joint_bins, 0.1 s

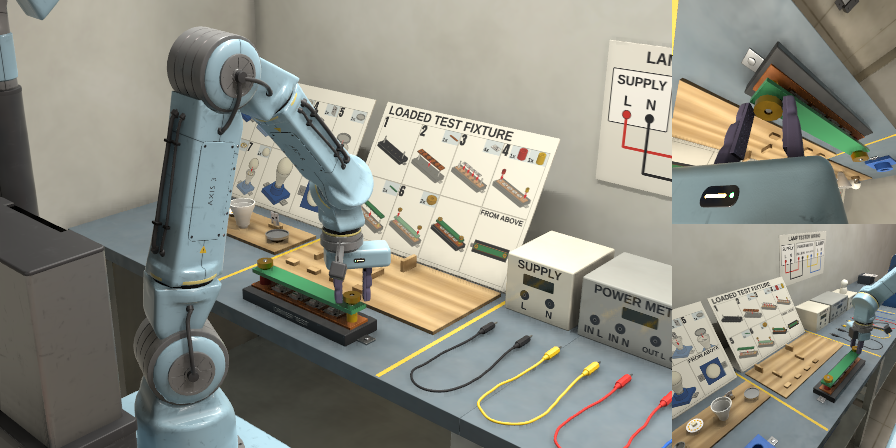R joints 23 6 21 134 -16 47 -64, 377 -18 76, 0 0 -100, -79 61 0, 35. Torso joints 379. Camera -598 -945 736, 67 65 -37, 69 -72 -1

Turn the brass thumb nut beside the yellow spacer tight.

132 128 130 128 127 128 92 124 128
